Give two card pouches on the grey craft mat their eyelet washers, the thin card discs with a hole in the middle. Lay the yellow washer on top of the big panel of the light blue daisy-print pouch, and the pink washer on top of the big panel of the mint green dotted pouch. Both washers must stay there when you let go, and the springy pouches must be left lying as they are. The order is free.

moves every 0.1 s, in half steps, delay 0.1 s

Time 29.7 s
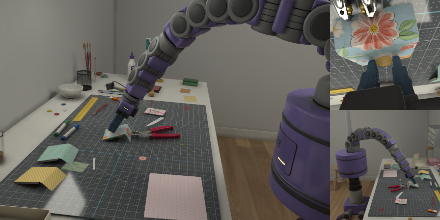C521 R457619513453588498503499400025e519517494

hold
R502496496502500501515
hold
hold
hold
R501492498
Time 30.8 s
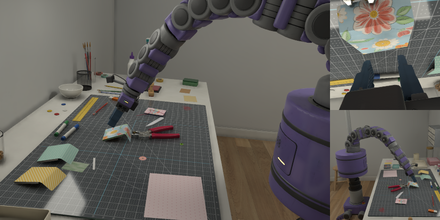C521 R458610513452588499503500400040e521508493

R514460498
R507478499
hold
hold
hold
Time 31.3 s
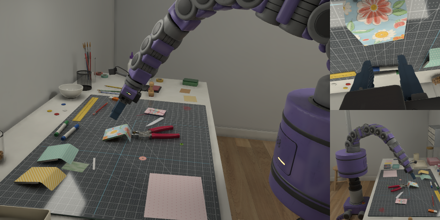C521 R459605513453588498503500400040e522504493

R508492493507486494500
R513488486516468490500
R518482475522450486500
R523482469525438483500
R526484468526432481500
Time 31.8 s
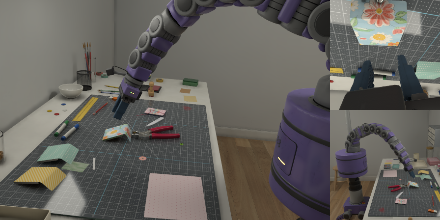C521 R462603509461592497531510406040e521500491

R529486465523428478500
R530490463519428478500
R530492463516428479500
R532496460514426480500
R532498460511424481500
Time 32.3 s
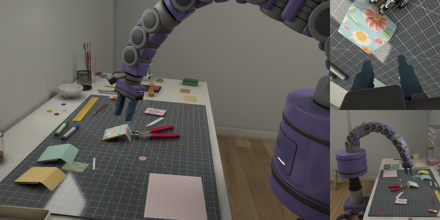C521 R471602499484599497588513455040e517495481

R533502458507424479500
R532504460503426479500e492518479
R533508458499426478500
R532510460497426479500
R529512461494426480500
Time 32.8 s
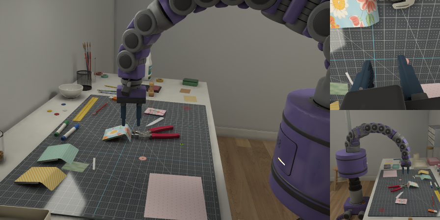C521 R479604488506600497597495524040e514499475

R531514461490426480500
R528516464487426481500
R528518464485428480500e494554499
R528520469481430480500
R526522472478430481500
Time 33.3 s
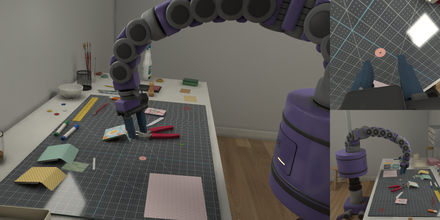C521 R486609479528596496557487581040e512510473

R522522477476432480500
R521522479475438482500
R514518484480454486500
R509512491486472491500
R507504494494486495500
